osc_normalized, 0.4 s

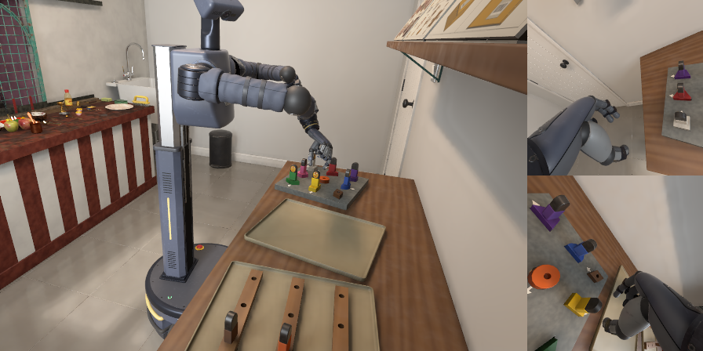R 494 -18 136, -15 -39 -91, 93 -36 0, 27, tips 15 18 124, 15 76 125, 6 43 69, -10 40 61, -21 39 55. L 418 330 242, 0 0 -100, -92 -38 0, 51, tips 15 -13 124, 24 -79 125, 6 -80 125, -10 -40 66, -21 -39 60. Base. Camera 465 -1286 597, -13 91 -39, 98 17 5

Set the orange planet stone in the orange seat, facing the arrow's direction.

[-0.019, -0.464, 0.103, 0.020, 0.001, 0.015, 0.43, 0.000, 0.000, 0.000, 0.000, 0.000, 0.000, 0.000, -0.001, 0.014, 0.003, -0.003, 0.008, -0.003, -0.001, 0.013, 0.000, 0.000, 0.000, 0.000, 0.000, 0.000, -0.07, 0.000, 0.000, 0.000, 0.000, 0.000, 0.000, 0.000, 0.000, 0.000, 0.000, 0.000, 0.000, 0.000, 0.000, 0.000, 0.000, 0.000, 0.000]
